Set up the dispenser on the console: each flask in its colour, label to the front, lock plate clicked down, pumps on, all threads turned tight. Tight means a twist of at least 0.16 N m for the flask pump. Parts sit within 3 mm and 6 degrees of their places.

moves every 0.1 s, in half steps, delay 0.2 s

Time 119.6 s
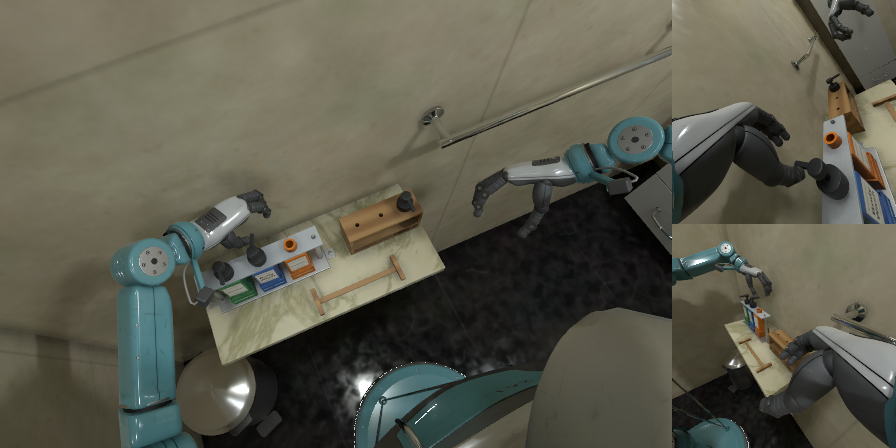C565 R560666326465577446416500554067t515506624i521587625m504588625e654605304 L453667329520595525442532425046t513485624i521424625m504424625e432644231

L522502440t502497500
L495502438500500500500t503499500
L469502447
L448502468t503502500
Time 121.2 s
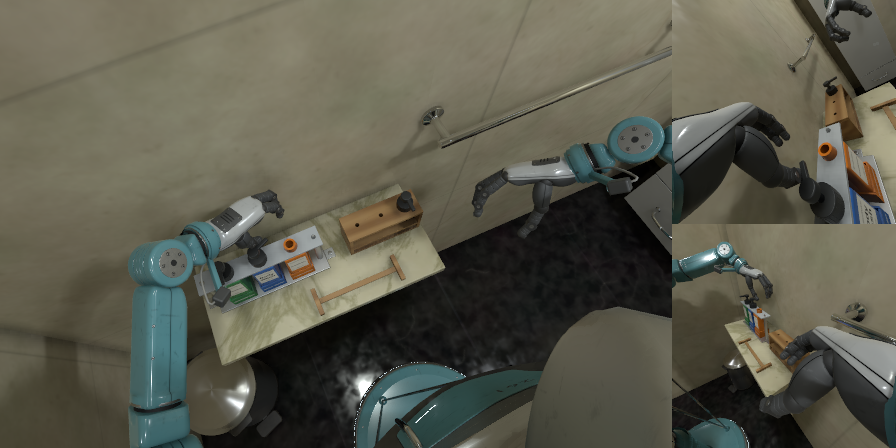C565 R560666326465577446416500554067t515506624i521587625m504588625e654605304 L458667325520595526442532425044t512483624i521424625m504424625e432646227

L501468487498496499500t503500501
L490474493488472503500
L480490487475448506500t501501500
L465502480470434508500
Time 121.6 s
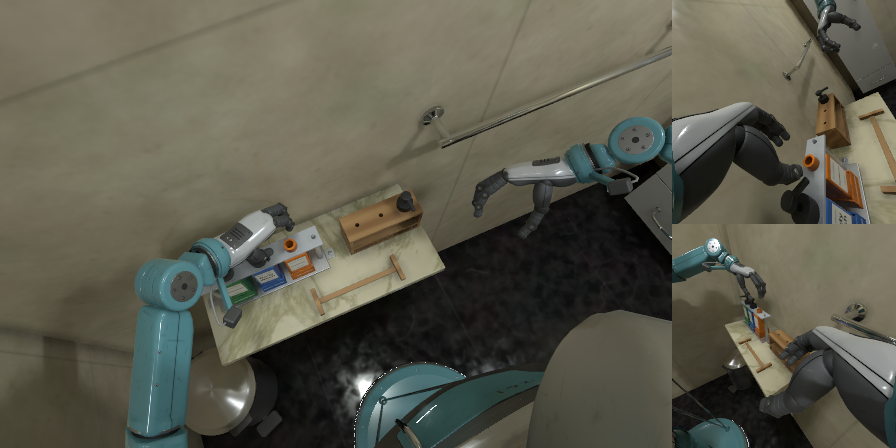C565 R560666326465577446416500554067t515506624i521587625m504588625e654605304 L459663320517596524448529419042t515481625i521424625m504424625e430645223

L455508484470432508500
L459514495472436509500t500501500
L472514505474444508500
L487508505485464504500
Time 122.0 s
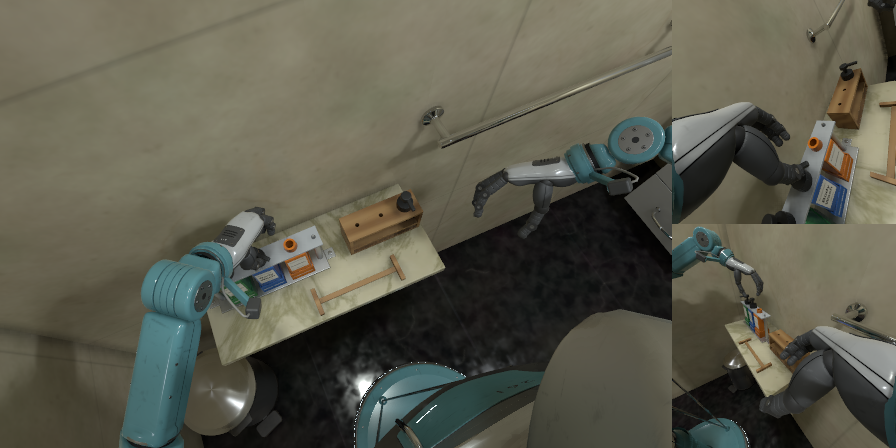C565 R560666326465577446416500554067t515506624i521587625m504588625e654605304 L451664316504599509486510402043t515482624i521424625m504424625e429644224

L495502502
hold
hold
L497514501500488500500
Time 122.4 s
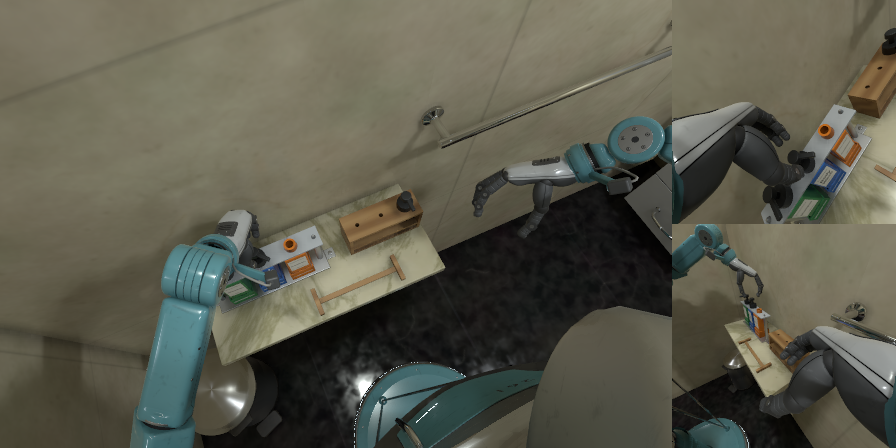C565 R560666326465577446416500554067t515506624i521587625m504588625e654605304 L448666317500600500507500400044t515483624i521424625m504424625e431644228

L496528500500478500500
L498542499500482500500
L500548500
L500544500
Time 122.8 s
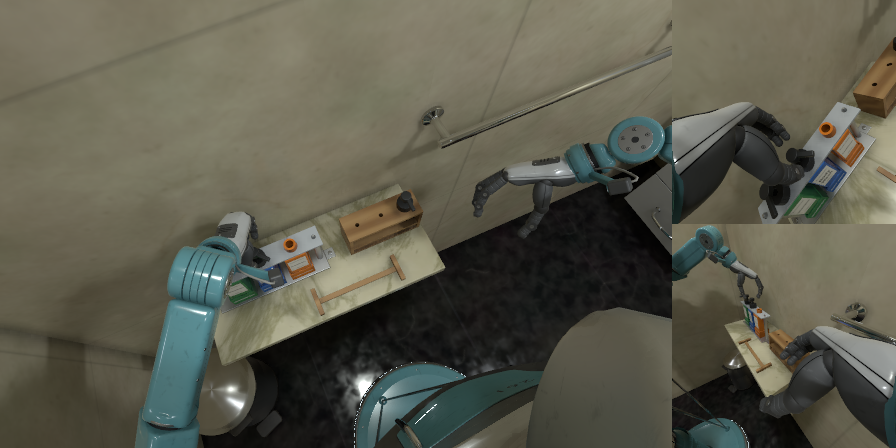C565 R560666326465577446416500554067t515506624i521587625m504588625e654605304 L448670317500600500516500401044t515483624i521424625m504424625e433647227

L500530500
hold
L500504500
hold
